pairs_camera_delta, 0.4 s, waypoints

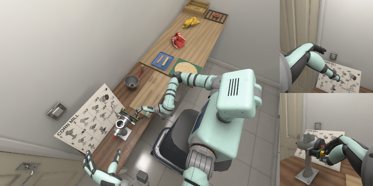R -10 160 845, -67 71 24, -74 -65 -16, 17, tips 12 23 104, 18 55 105, 2 52 104. L -120 201 424, -20 -47 86, 97 3 24, 81, tips 13 10 103, 18 -89 104, 3 -89 105. Base. Camera 982, 0 -51 -86

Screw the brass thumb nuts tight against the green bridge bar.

R: position x=-2 y=+2 z=+0 rotation rx=+0.0 ry=+0.0 rz=-0.3 grip=+5 thumb thumb_x=+0 thumb_y=-3 thumb_z=+0 index index_x=+2 index_y=+3 index_z=+0 middle middle_x=+0 middle_y=+4 middle_z=+1 | L: position x=-1 y=+1 z=+0 rotation rx=+0.0 ry=+0.1 rz=+0.0 | base forward=+0 left=+0 turn_left=+0.0
